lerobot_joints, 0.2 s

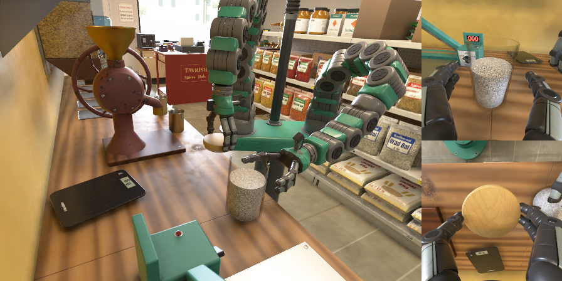R joints 20 4 -5 24 11 23 -50, 505 -338 137, 0 0 -100, 88 47 0, 91, tips 0 -56 146, 12 52 147, -12 52 147. L joints -33 12 28 28 -75 -14 90, 656 -228 116, 46 -88 -11, -89 -46 0, 120, tips 0 69 146, 12 -67 147, -12 -67 147. Camera 1201 -388 465, -90 3 -43, 2 100 4
{"right_j1.pos": 20.2, "right_j2.pos": 4.1, "right_j3.pos": -5.4, "right_j4.pos": 24.4, "right_j5.pos": 10.9, "right_j6.pos": 23.4, "right_j7.pos": -49.8, "right_grip.pos": 72, "right_thumb_x.pos": 0.0, "right_thumb_y.pos": -56.0, "right_thumb_z.pos": 145.6, "right_index_x.pos": 11.5, "right_index_y.pos": 52.1, "right_index_z.pos": 146.8, "right_middle_x.pos": -11.5, "right_middle_y.pos": 51.9, "right_middle_z.pos": 146.9, "left_j1.pos": -33.4, "left_j2.pos": 12.3, "left_j3.pos": 27.5, "left_j4.pos": 28.4, "left_j5.pos": -74.8, "left_j6.pos": -13.7, "left_j7.pos": 90.2, "left_grip.pos": 95, "left_thumb_x.pos": 0.0, "left_thumb_y.pos": 69.3, "left_thumb_z.pos": 145.7, "left_index_x.pos": 11.5, "left_index_y.pos": -67.4, "left_index_z.pos": 146.9, "left_middle_x.pos": -11.5, "left_middle_y.pos": -67.4, "left_middle_z.pos": 146.9}

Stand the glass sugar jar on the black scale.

{"right_j1.pos": 20.1, "right_j2.pos": 4.5, "right_j3.pos": -5.6, "right_j4.pos": 22.3, "right_j5.pos": 11.1, "right_j6.pos": 25.7, "right_j7.pos": -48.2, "right_grip.pos": 60, "right_thumb_x.pos": 0.0, "right_thumb_y.pos": -18.6, "right_thumb_z.pos": 141.3, "right_index_x.pos": 11.5, "right_index_y.pos": 21.1, "right_index_z.pos": 143.8, "right_middle_x.pos": -11.5, "right_middle_y.pos": 21.0, "right_middle_z.pos": 143.9, "left_j1.pos": -37.2, "left_j2.pos": 12.8, "left_j3.pos": 26.9, "left_j4.pos": 27.1, "left_j5.pos": -73.0, "left_j6.pos": -13.8, "left_j7.pos": 92.7, "left_grip.pos": 95, "left_thumb_x.pos": 0.0, "left_thumb_y.pos": 69.1, "left_thumb_z.pos": 145.8, "left_index_x.pos": 11.5, "left_index_y.pos": -67.8, "left_index_z.pos": 146.8, "left_middle_x.pos": -11.5, "left_middle_y.pos": -67.8, "left_middle_z.pos": 146.8}
